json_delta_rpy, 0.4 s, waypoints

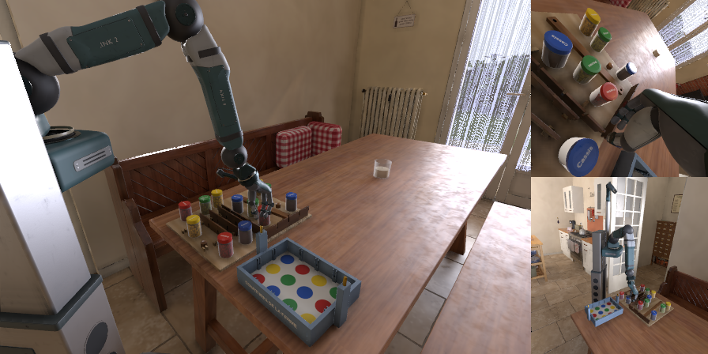R 338 -415 838, -23 0 -97, 74 -66 -17, 15, tips 15 32 124, 24 62 125, 6 62 125. Base. Camera -438 -516 1303, 92 9 -39, 9 -100 -2

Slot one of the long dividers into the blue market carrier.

{"arm": {"position": {"x": 5.1, "y": 1.9, "z": -54.2}, "rotation": {"roll": -0.6, "pitch": -0.2, "yaw": 0.7}, "thumb": {"thumb_x": -0.3, "thumb_y": -0.2, "thumb_z": -0.3}, "index": {"index_x": 0.0, "index_y": 0.2, "index_z": 0.1}, "middle": {"middle_x": 0.0, "middle_y": 0.2, "middle_z": 0.1}}}
